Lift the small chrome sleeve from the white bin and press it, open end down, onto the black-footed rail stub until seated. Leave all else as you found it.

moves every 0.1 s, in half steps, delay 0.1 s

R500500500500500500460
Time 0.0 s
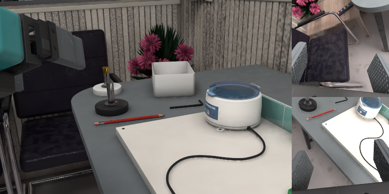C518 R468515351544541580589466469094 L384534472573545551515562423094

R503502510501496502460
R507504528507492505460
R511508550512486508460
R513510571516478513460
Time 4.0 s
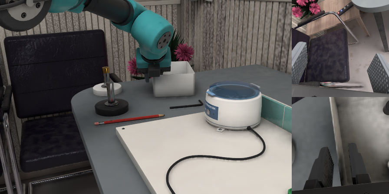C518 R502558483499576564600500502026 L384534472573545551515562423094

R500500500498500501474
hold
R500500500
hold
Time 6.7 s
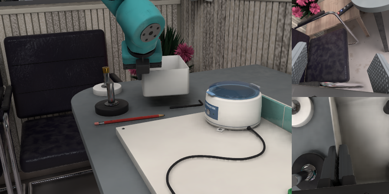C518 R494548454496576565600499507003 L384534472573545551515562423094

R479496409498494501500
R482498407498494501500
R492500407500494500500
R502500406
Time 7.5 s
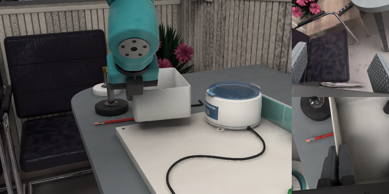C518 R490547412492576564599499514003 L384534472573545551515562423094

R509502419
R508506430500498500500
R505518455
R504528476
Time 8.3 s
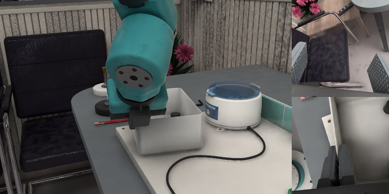C518 R492553391490576564599500516003 L384534472573545551515562423094

hold
hold
hold
R500480500500500500518
R501458502500498500500
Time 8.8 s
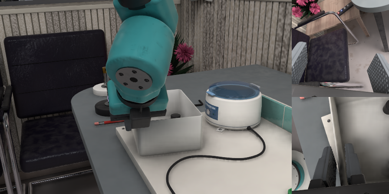C518 R492553391490576564599500516018 L384534472573545551515562423094

R501436502499496498500
R501432502494492499500
R505456503488476497500
R511492507481460495500
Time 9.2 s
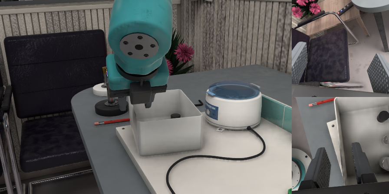C518 R492541391488577562598500520036 L384534472573545551515562423094

R511506507478454492500
R512506506478454489500
R514506504480454488500
R513506507480454485500
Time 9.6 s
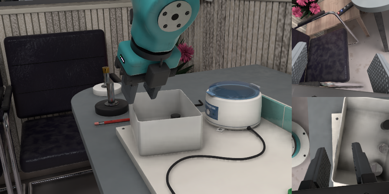C518 R494540392475587543587500550036 L384534472573545551515562423094

R515508506482454484500
R515506506484454482500
R517506505485454481500
R516506508487454480500
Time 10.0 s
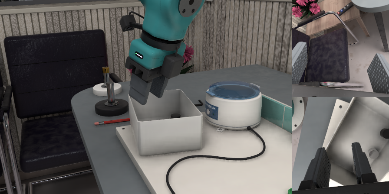C518 R498542393475594521563500577036 L384534472573545551515562423094

R517506509488456479500
R519506508490454477500
R519504508493454478500
R517504509495454478500
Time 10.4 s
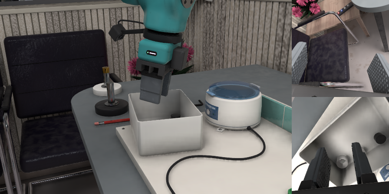C518 R502543395486599505532500595036 L384534472573545551515562423094

R517504509497456477500
R517504509498460478500
R513502507499468483500
R511502507502474486500
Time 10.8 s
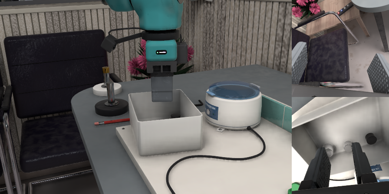C518 R506544397502600500499500600036 L384534472573545551515562423094

R507502505503482490500
R505502503502488493500
R504500502500494497500
R500500500499498498500
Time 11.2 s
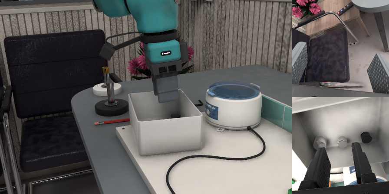C518 R508544398510600502484500599036 L384534472573545551515562423094

hold
hold
R508510501
R515524503
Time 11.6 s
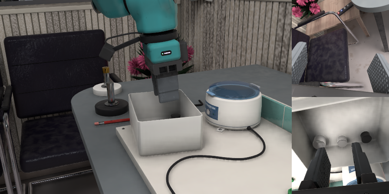C518 R508544398511599501483501599036 L384534472573545551515562423094

R522540503501500502500
R525548503
R518552501
R508548501502500499500
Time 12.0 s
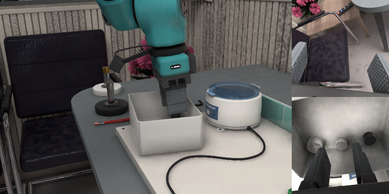C518 R513553399510600502483500599036 L384534472573545551515562423094

R504542499
R503534500
R501522502
R500512500
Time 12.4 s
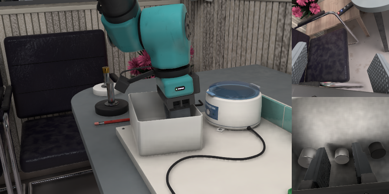C518 R514561399510599502483500599036 L384534472573545551515562423094

R500506500
hold
hold
R500500500500500500464
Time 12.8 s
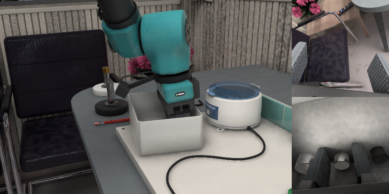C518 R514563399510599502483499599036 L384534472573545551515562423094

hold
hold
hold
hold
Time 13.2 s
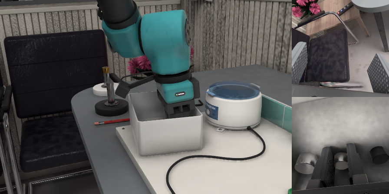C518 R514563399510599502483499599021 L384534472573545551515562423094

hold
R498486501
R497470500
R496448498
R494432499
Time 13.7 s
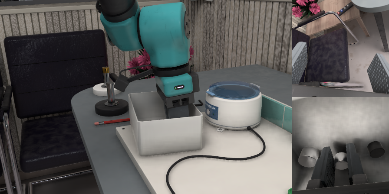C518 R513558399510599502483499599021 L384534472573545551515562423094

R492414503500502500500
R486410511498506501500
R464442539498518501500
R445482566500530500500
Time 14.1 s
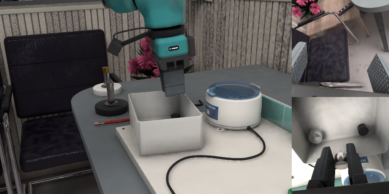C518 R510540401510599502487499599021 L384534472573545551515562423094

R435504579500536500500
R434506581500538500500
R435508579500536500500
R437508581500536500500
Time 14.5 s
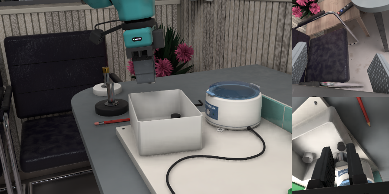C518 R496541418510599499514500599021 L384534472573545551515562423094

R435508582500536500500
R435508579500534500500
R442510572500532500500
R447512565503530500500
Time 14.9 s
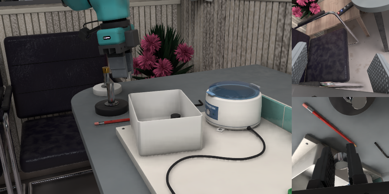C518 R482542436510599496540500592021 L384534472573545551515562423094

R457514552503524500500
R465514543500518500500
R477510529500512500500
R485506520500510500500
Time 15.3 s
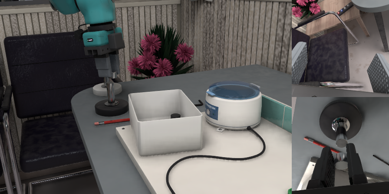C518 R473545447509599495555500583021 L384534472573545551515562423094

hold
R498500504
hold
R500500500
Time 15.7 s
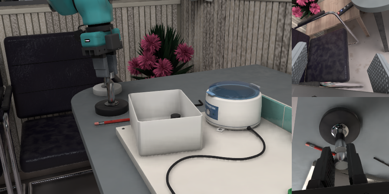C518 R472546448509599494558500581021 L384534472573545551515562423094

hold
R500504500
R499510498
R497512500
R498510501
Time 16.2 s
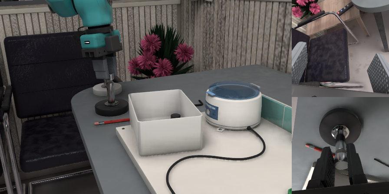C518 R472547448509599494558500582021 L384534472573545551515562423094

R500510500
R500508500
R500506500
R500504500
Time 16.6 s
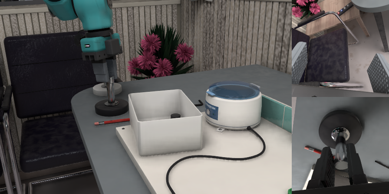C518 R472549448509599494558499582021 L384534472573545551515562423094

R500504500
R500506500
R500506500
R500510500
R500510500
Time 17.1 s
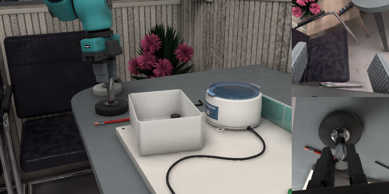C518 R472550448509599494558500582021 L384534472573545551515562423094

R500506500
R500506500
R500508500
R500510500
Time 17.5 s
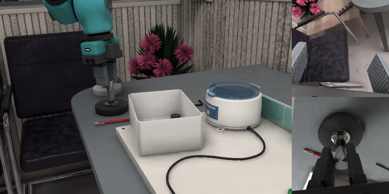C518 R472551448509599494558500582021 L384534472573545551515562423094

R500510500
R500508500
R500508500
R500512500
R500500500
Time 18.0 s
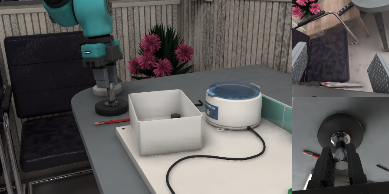C518 R472553448509599494558500582021 L384534472573545551515562423094

hold
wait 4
R500500500500500500511
hold
hold
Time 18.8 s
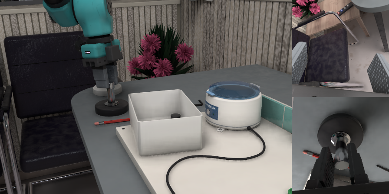C518 R472553448509599494558500582028 L384534472573545551515562423094

hold
R500496500
R500478500
R502454499
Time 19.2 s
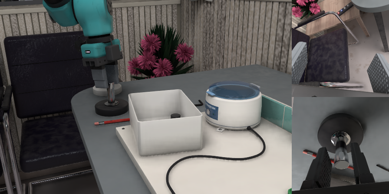C518 R472552448509599494558500582032 L384534472573545551515562423094

R502436493501502502500
R505432481505508506494
R512458457510516513500
R520490435514522517500
